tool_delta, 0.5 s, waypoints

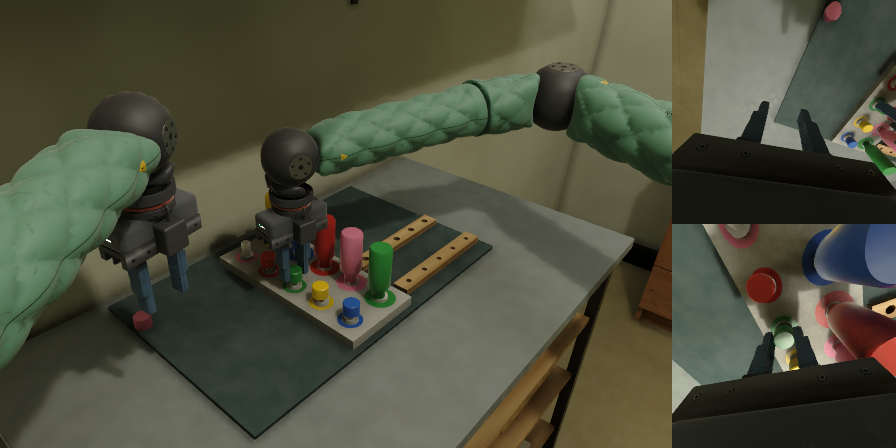R -65 550 765, 0 100 0, 77 0 63, 27. L -209 428 545, 1 100 0, 55 -1 83, 41. Base. Camera 610, 1 51 86, 100 -1 0

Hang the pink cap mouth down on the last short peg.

R500500492500500500514 L507503505500500500505
